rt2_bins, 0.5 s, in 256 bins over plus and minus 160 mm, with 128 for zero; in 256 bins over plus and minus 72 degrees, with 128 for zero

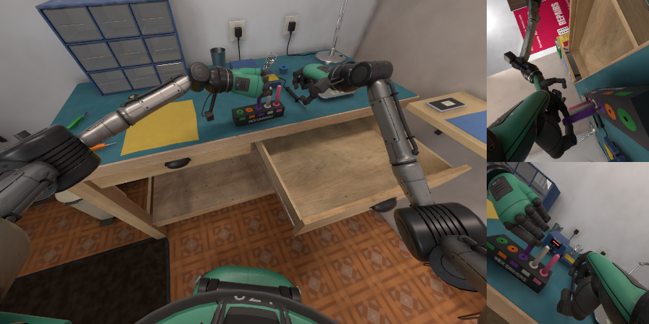R 673 -128 979, 36 22 -91, 78 46 42, 16, tips 18 25 107, 17 68 108, 6 43 74, -10 40 66, -21 39 59. L 677 -5 997, 85 -38 -36, 40 92 -2, 4, tips 18 -32 106, 19 -58 108, 6 -44 68, -10 -41 61, -22 -40 55. Base. Head 5 44. Camera 141 7 1274, 61 6 -79, 9 -100 -1

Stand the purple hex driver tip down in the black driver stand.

0 128 128 128 128 128 128 213 128 128 128 128 128 128 128 128 128 128 128 128 128 128 128 128 129 122 128 129 129 247 128 129 129 128 127 129 128 128 128 128 128 127 128 128 128 128 128 128 128 128
